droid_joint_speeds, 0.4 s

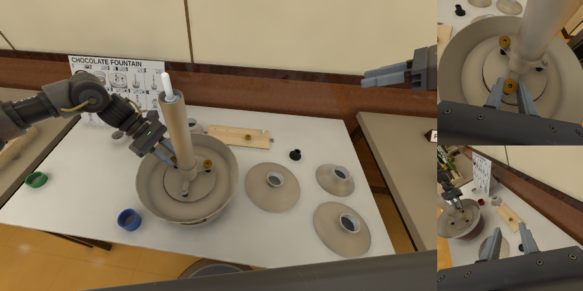R joints 127 86 -103 114 -55 25 -93, 494 -409 390, 54 61 -58, 75 -66 0, 33. L joints 81 36 -88 96 -61 32 -143, 468 104 157, -36 -64 -69, -87 49 0, 25. Torso joints 670. Base. Camera 125 -7 639, 62 -6 -78, -9 -100 0

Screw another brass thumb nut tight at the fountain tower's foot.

[0.00, 0.00, 0.00, 0.01, 0.00, 0.00, 0.00, 0.70, -0.01, 0.00, 0.01, 0.00, 0.00, 0.00, 0.00, 1.00, 0.000, 0.000, 0.000, 0.000]
